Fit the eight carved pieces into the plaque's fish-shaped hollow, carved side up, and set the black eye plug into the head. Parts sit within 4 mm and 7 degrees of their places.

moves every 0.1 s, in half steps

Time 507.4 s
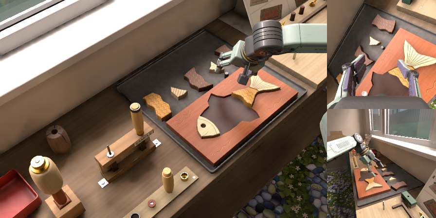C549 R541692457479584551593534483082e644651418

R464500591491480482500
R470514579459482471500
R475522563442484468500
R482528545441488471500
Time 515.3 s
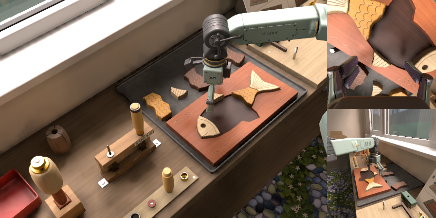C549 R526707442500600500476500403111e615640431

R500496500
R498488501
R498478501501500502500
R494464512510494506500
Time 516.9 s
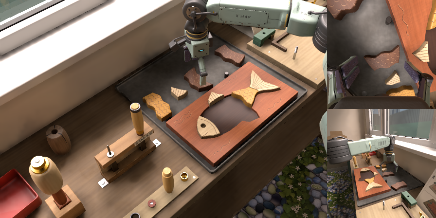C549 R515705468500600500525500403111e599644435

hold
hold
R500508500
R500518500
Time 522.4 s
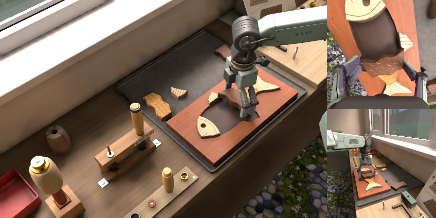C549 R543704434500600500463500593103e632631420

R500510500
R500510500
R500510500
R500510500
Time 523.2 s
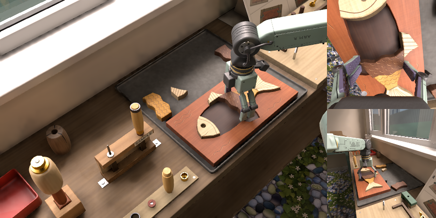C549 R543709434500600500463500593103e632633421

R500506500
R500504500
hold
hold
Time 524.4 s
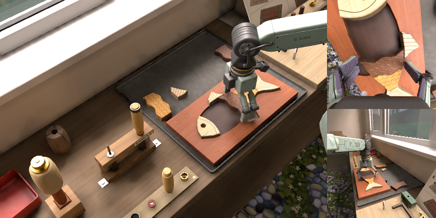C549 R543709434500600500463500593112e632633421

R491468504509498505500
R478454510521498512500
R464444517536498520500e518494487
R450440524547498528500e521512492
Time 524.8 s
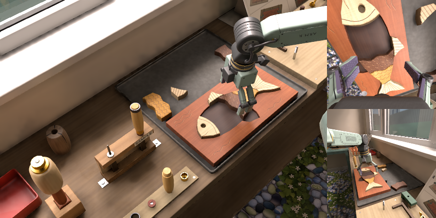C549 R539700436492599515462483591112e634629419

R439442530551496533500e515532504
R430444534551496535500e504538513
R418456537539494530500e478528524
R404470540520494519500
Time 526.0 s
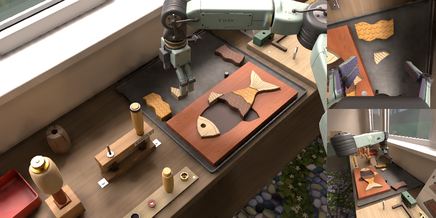C549 R498699454499600500454499589112e587640435

R498522501
hold
R501504502
hold
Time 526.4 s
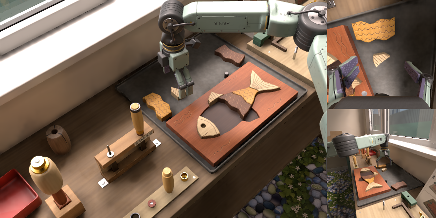C549 R498702454500600500454500589112e586641435

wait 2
R500502500500500500460
R500506500500500500460
R500510500500500500460
R500512500500500500460
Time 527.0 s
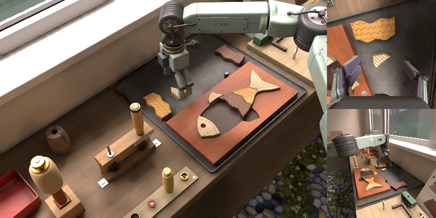C549 R498704454500600500454500589100e586642435

R500514500500500500461
R500516500
R500516500
R500514500
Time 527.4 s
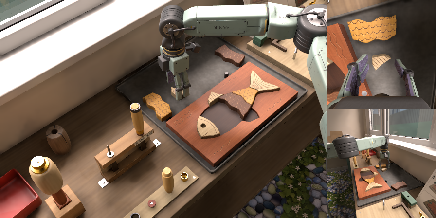C549 R498707454500600500454500589064e586643435

R500512500
R500512500
R500510500
R500508500
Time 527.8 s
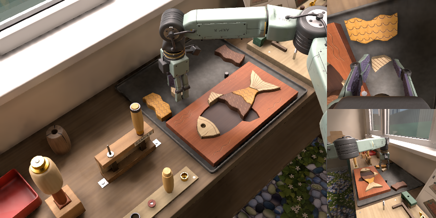C549 R498709454500600500454500589061e586644435

hold
R500502500
hold
hold
R500500500500500500486
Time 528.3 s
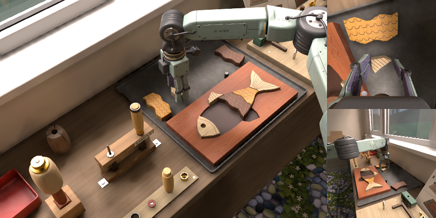C549 R498710454500600500454500589061e586645436

hold
hold
hold
hold
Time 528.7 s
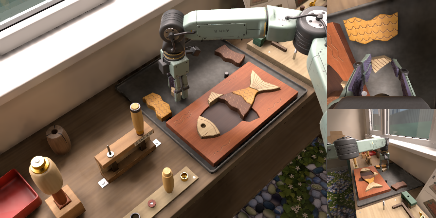C549 R498710454500600500454500589052e586645436

hold
R500494500500500500494
R500484500
R507468497500496500500
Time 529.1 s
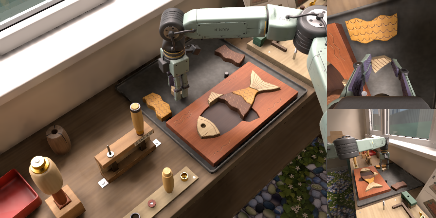C549 R498708454500600500454500589052e586644435

R521452488502486499500
R541446475500472500500
R565456464499456498500
R579468457499446498500
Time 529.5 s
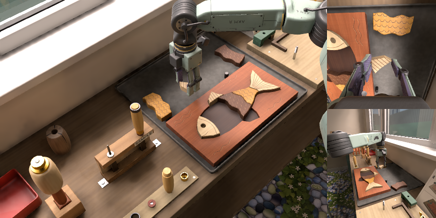C549 R508698448500600501434499575052e595639434

R586478452499442498500
R587486451497440499500
R587490451497438499500
R586492452497440499500e583516480
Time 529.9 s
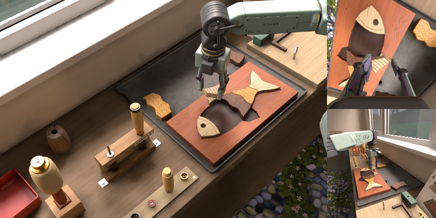C549 R526695438499600501408499540052e614638430

R586496452499442498500e582522476
R587500451499440498500
R586504452497440499500
R578508455497446499500
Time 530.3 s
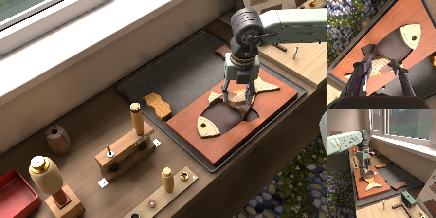C549 R544695428499600501400499498052e632642424

R568516461499452498500
R545522474499468498500
R523526487499484498500
R505520497
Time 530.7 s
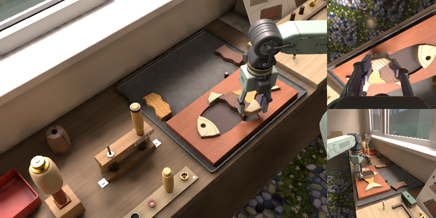C549 R552699423500600501402500478052e642648419

R500512500
hold
hold
hold
R498502501
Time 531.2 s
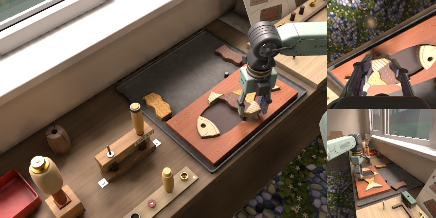C549 R552700423500600501402500479052e642648419

R497506499498500501500
R497508499
R500510500
R500510500
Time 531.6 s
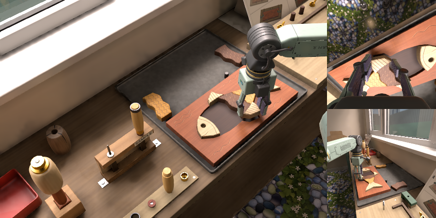C549 R552702423500600500402500478052e642649419

R500510500
R500510500
R500510500
R500510500
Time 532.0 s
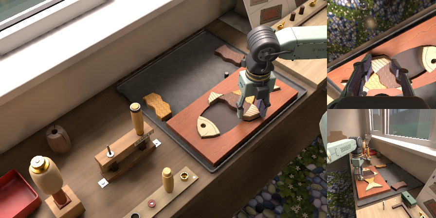C549 R552704423500600500402500479052e642650419

R500510500
R500510500
R500510500
R500508500
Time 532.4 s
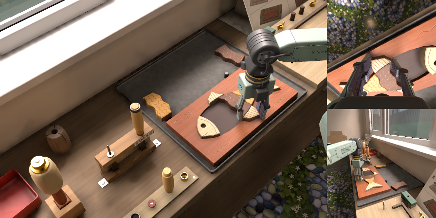C549 R552706423500600500402500478052e642651420

R500506500
hold
hold
R500502500500498500540
R500500500500498500540
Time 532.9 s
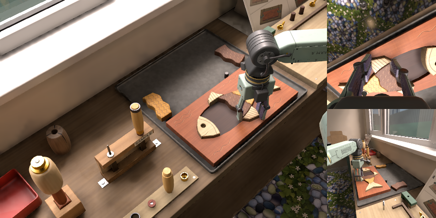C549 R552707423500600500402500478053e642651420

R500500500500500500540
R500500500500500500540
R500500500500500500540
R500500500500500500540
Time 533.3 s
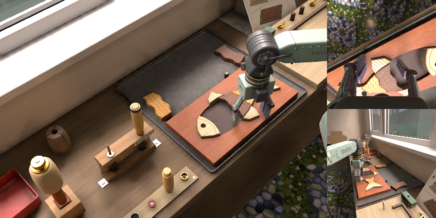C549 R552707423500600500403500478083e642651420

R500500500500500500534
hold
hold
hold
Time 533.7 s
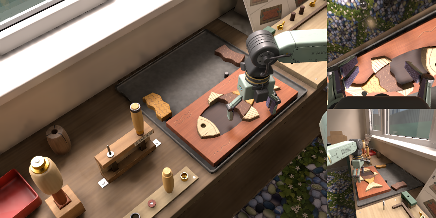C549 R552707423500600500403500478117e642651420

hold
R500496500
R500492500
R498484501
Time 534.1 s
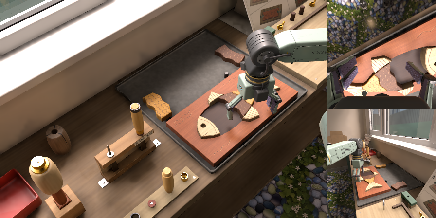C549 R552706423500600500403500478117e642651420

R494478501503504501500
R476468505510512506500
R453462509520520513500e477476511
R434458514529528524500e475478512
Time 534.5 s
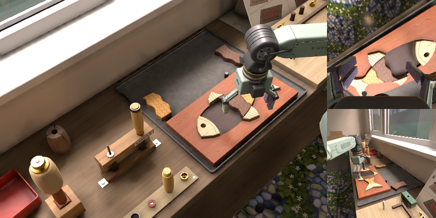C549 R547700424496600507401497485117e639647421

R424456517536532534500e476478510
R424460517535532541500e483484506
R421460516533530546500e482494509
R415464517525530548500e473506518
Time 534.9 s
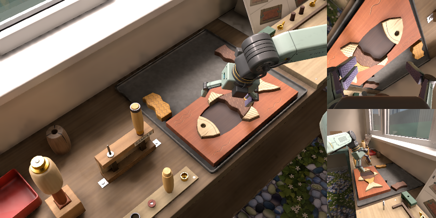C549 R531691428475591534404472504117e634643423

R405468519512534548500
R399480520496534542500
R393490518483536533500
R397504517471536518500
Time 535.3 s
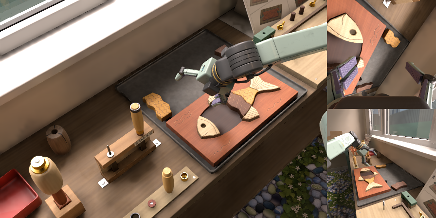C549 R510686432460581543420446527117e621646430

R401516515461536506500
R409528515455534491500
R416536514453532481500
R423542511455532471500
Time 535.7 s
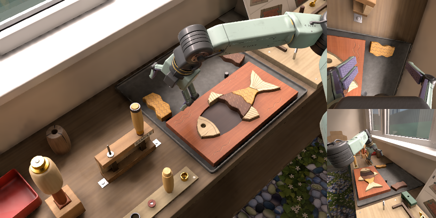C549 R490691435473593525430463561117e595648436

R431546509457530467500
R443548506465526468500
R456548506473520473500
R478540504488512484500
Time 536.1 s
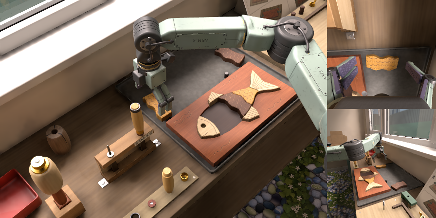C549 R478701437498600501439497579117e569651434

R492530502
R500516500
R500508500
hold
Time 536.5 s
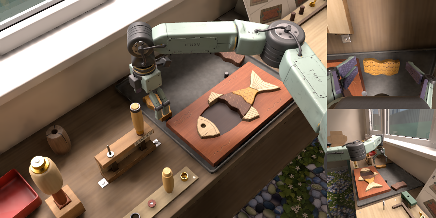C549 R477705437500600500441500580117e567653434

hold
hold
R500508500
R500516500
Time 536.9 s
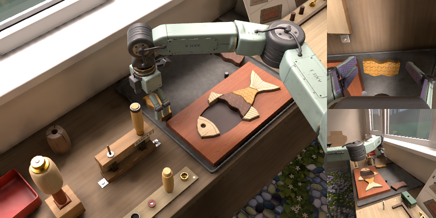C549 R477707437500600500440500580117e567653434

R500524500
R500526500
R500526500
R500522500
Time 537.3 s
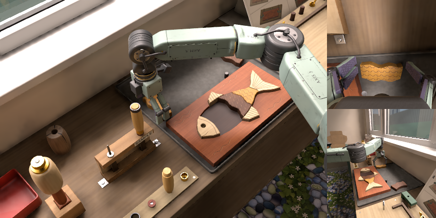C549 R477712437500600500440500580117e567655434

R500514500
hold
hold
hold
R500498500500500500486
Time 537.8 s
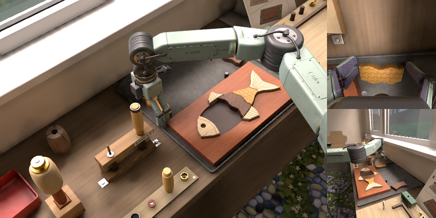C549 R477713437500600500440500580117e567656434

hold
R500500500
hold
hold
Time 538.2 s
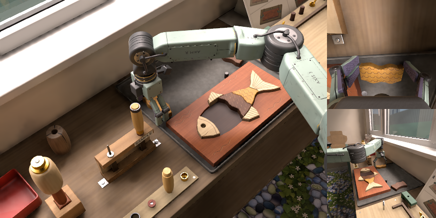C549 R477713437500600500440500580108e567656434

hold
R500496500500500500493
R500486500500500500504
R506468499
R519452498
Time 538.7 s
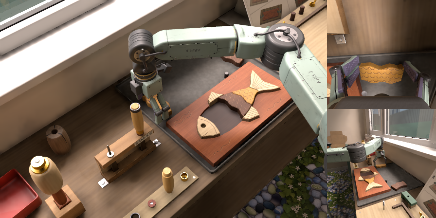C549 R477710437500600500440500580108e568654434

R542446491500498500500
R572452483500496500500e568486512
R594464479499494498500
R600476478497494499500
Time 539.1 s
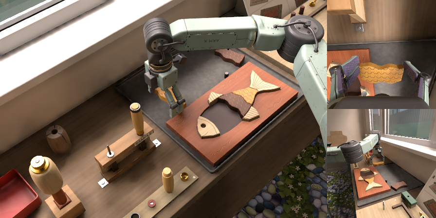C549 R491700433499600501438499579108e581651436

R602484477497494499500
R609488476499494498500e604480494
R606494475498494496500e602468486
R606500475498494496500e602480482
